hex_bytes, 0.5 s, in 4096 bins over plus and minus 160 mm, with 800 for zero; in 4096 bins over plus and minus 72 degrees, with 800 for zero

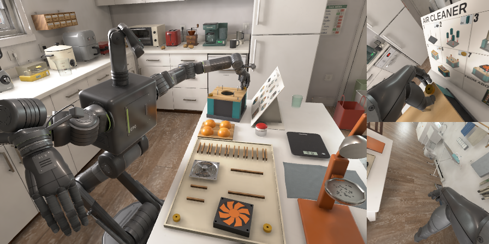R -267 384 351, 0 100 0, 66 0 -75, 96, tips 15 -12 123, 21 106 124, 4 106 125, -13 107 122, -28 104 102. L 377 532 1440, 0 100 0, -63 0 -77, 32, tips 15 -23 124, 24 -71 126, 6 -70 126, -10 -41 60, -22 -40 55. Base. Camera 1452, -3 47 88, 100 6 0

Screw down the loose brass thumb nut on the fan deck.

7FA7FD8018008008000008008008008008008008008008008008008008008008007336927EC80481580EC678008008007F380B8008008008008017FE81680C80A822800800800
